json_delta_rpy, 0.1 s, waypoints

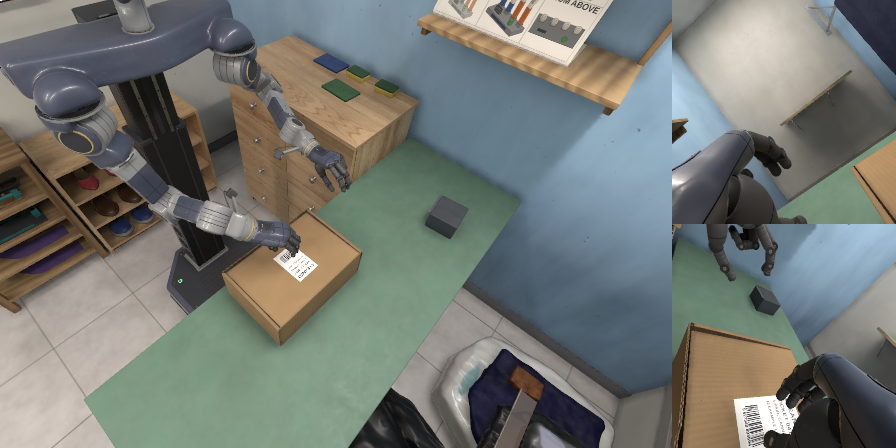R 480 6 949, 13 17 -98, 59 78 21, 33, tips 15 23 125, 21 72 125, 4 71 125, -13 71 122, -29 73 110. L 466 256 997, 67 -2 -74, -74 2 -67, 52, tips 15 -14 125, 24 -81 125, 6 -81 125, -10 -40 66, -22 -39 59. Base. Camera 893 -340 1769, -35 50 -79, 75 66 8

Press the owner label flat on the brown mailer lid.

{"right": {"position": {"x": -11.3, "y": -63.0, "z": 20.0}, "rotation": {"roll": 1.3, "pitch": -1.6, "yaw": -7.4}, "grip": 0.62, "thumb": {"thumb_x": 0.0, "thumb_y": -13.2, "thumb_z": -0.2}, "index": {"index_x": 0.0, "index_y": 12.7, "index_z": -0.2}, "middle": {"middle_x": 0.0, "middle_y": 13.6, "middle_z": 0.0}, "ring": {"ring_x": 0.1, "ring_y": 13.5, "ring_z": 0.1}, "little": {"little_x": 1.4, "little_y": 13.1, "little_z": -0.5}}, "left": {"position": {"x": -0.3, "y": 0.0, "z": 0.1}, "rotation": {"roll": 0.1, "pitch": -0.4, "yaw": 0.4}, "grip": 0.63, "thumb": {"thumb_x": 0.0, "thumb_y": 4.7, "thumb_z": -0.2}, "index": {"index_x": 0.0, "index_y": -3.9, "index_z": -0.2}, "middle": {"middle_x": 0.0, "middle_y": -3.9, "middle_z": -0.2}, "ring": {"ring_x": 0.0, "ring_y": 0.1, "ring_z": -0.7}, "little": {"little_x": 0.6, "little_y": -0.1, "little_z": -0.6}}, "base": {"forward": -0.1, "left": -0.3, "turn_left": 0.0}}
